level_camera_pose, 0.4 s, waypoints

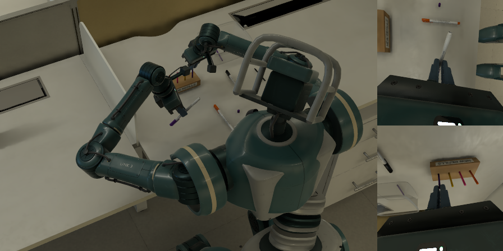R 20 1380 1476, -24 92 32, -80 0 -60, 4. L -15 1354 1235, 42 90 12, 30 -1 -95, 8. Base. Camera 1466, 0 76 66, 100 0 0
R505845619476592532420500440004 L496839559542590512530499405008 B500500500

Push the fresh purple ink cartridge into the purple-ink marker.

R506833618475592531419499441000 L496839559542590512530499405000
